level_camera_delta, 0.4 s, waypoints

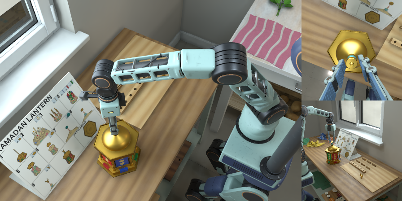R -127 985 602, 0 100 0, -16 0 99, 36. Base. Camera 1242, 1 81 59, 100 -1 0

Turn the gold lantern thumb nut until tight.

R501500500500478501501 B500500500
